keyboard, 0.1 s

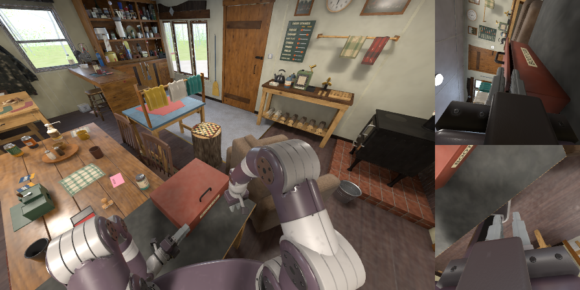R 80 651 341, 0 100 0, 92 0 39, 21. L -152 765 289, 62 1 79, 4 100 -4, 14. Base. Camera 891, 0 63 77, 100 0 0

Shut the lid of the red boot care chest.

L> f2 x1
